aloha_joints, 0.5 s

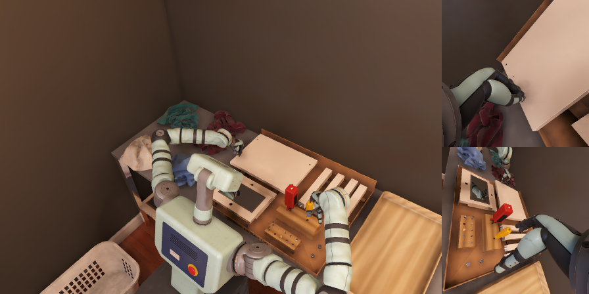R joints 86 123 -35 121 160 -83 13, 401 -300 303, 0 0 -100, 71 71 -1, 81, tips 13 -10 103, 18 89 104, 3 90 105. L joints 102 79 -83 108 85 -70 82, 620 251 95, 0 0 -100, -100 -1 0, 0, tips 12 -34 105, 18 -39 104, 3 -46 105. Torso joints 110. Base. Camera -333 -604 1373, 50 52 -69, 65 -75 -9
[1.788, 1.382, -1.443, 1.884, 1.489, -1.226, 1.427, 0.00, 0.012, -0.034, 0.105, 0.018, -0.039, 0.104, 0.003, -0.046, 0.105, 1.495, 2.148, -0.613, 2.109, 2.793, -1.453, 0.219, 1.00, 0.013, -0.010, 0.103, 0.018, 0.089, 0.104, 0.003, 0.090, 0.105, 0.110, 0.000, 0.000, 0.000]

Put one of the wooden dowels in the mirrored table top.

[1.787, 1.382, -1.443, 1.883, 1.488, -1.225, 1.426, 0.21, 0.013, -0.022, 0.105, 0.018, -0.056, 0.105, 0.003, -0.057, 0.105, 1.495, 2.148, -0.613, 2.109, 2.793, -1.454, 0.219, 1.00, 0.013, -0.010, 0.103, 0.018, 0.089, 0.104, 0.003, 0.090, 0.105, 0.110, 0.000, 0.000, 0.000]
